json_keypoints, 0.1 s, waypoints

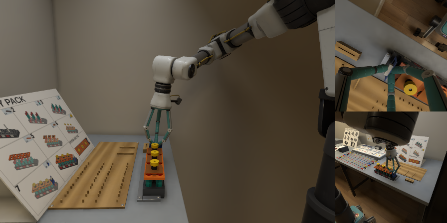R 391 -365 80, 8 -3 -100, 0 100 -3, 4, tips 0 -14 199, 3 4 199, -6 4 198. Base. Camera 404 304 351, -8 -98 -21, -100 7 5
{"arm": {"points": [381.9, -360.6, 200.0, 391.3, -376.7, 80.8, 391.2, -352.4, 80.0], "thumb": [0.0, -13.6, 198.6], "index": [3.2, 3.7, 198.9], "middle": [-6.1, 3.7, 198.5]}, "base": [0.0, 0.0, 0.000]}

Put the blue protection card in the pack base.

{"arm": {"points": [392.9, -360.3, 194.9, 395.7, -374.5, 75.3, 395.5, -353.7, 74.6], "thumb": [1.0, 0.5, 193.7], "index": [-8.7, -8.8, 191.6], "middle": [3.9, -6.3, 193.5]}, "base": [0.1, 0.0, 0.000]}
